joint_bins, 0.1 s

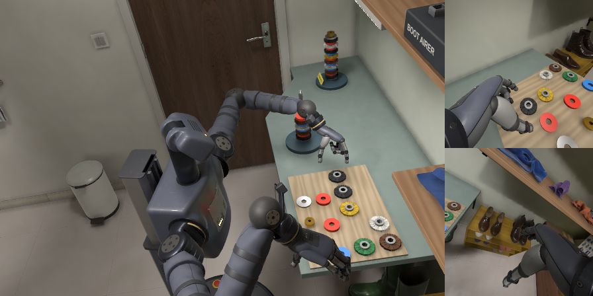R joints 112 60 -62 109 -92 106 -133, 460 -280 387, 0 0 -100, 100 0 0, 96, tips 15 -12 123, 21 106 124, 4 106 125, -13 107 122, -28 104 102. L joints 49 92 -48 112 103 -48 27, 480 359 151, -2 -49 -87, -100 -1 3, 57, tips 15 2 125, 15 -96 125, 6 -44 74, -10 -40 66, -21 -39 59. Torso joints 605. Camera 511 -873 1256, -28 73 -62, 96 21 -18

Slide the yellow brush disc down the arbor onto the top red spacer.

128 128 128 128 128 128 128 255 128 128 128 128 128 128 128 128 128 128 128 128 128 128 128 127 115 127 126 116 127 131 151 128 128 128 128 128 128 128 128 128 128 128 128 128 128 128 128
